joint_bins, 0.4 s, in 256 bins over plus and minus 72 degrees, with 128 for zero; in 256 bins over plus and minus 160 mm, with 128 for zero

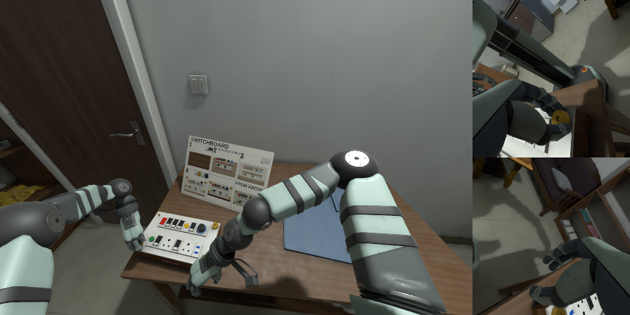R joints 113 29 67 132 31 -4 -82, 300 17 880, -1 0 -100, -12 99 0, 35, tips 13 16 105, 20 63 106, 5 63 105, -8 34 55. L joints 111 11 -3 61 -47 -85 -128, 492 242 847, 1 -1 -100, 96 30 0, 19, tips 13 -23 105, 21 -53 106, 5 -56 106, -9 -34 55. Torso joints 664. Base. Camera 139 -22 1413, 78 -21 -59, -26 -97 0

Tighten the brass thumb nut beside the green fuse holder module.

128 128 128 128 128 128 128 109 128 128 128 128 128 128 128 128 128 128 128 128 128 128 128 128 128 128 128 4 130 113 123 127 133 125 127 138 125 128 128 125 128 128 128 128
